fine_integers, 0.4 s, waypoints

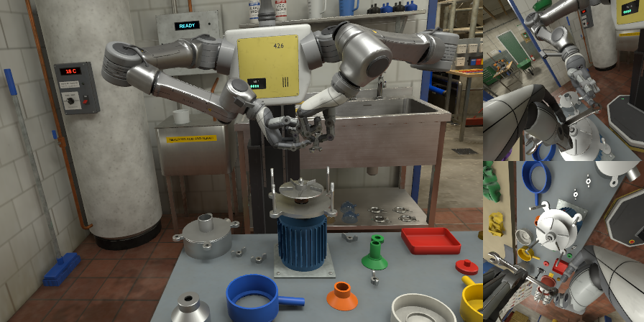R 510 106 344, 25 97 0, 0 0 -100, 13, tips 15 30 134, 16 71 135, 7 47 81, -11 44 71. L 594 126 350, -18 3 -98, 17 99 0, 0, tips 18 -39 122, 19 -62 123, 7 -49 67, -11 -46 60. Base. Camera 1456 41 602, -94 -12 -32, -10 99 -7
50952,10600,34439,-15618,2018,-2000,1311,1513,2982,13433,1627,7115,13513,686,4710,8061,-1077,4355,7117,59437,12557,34959,-2512,-29507,-205,4,1774,-3888,12219,1894,-6172,12314,723,-4852,6733,-1085,-4642,6043,0,0,0

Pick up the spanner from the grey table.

51598,13155,34339,-15629,1982,-1977,1298,1503,2978,13433,1596,7166,13517,674,4694,8067,-1078,4354,7126,59465,12623,34962,-2512,-29508,-195,0,1475,-4577,11989,2022,-5578,12025,721,-4856,6772,-1083,-4645,6036,-20,8,0
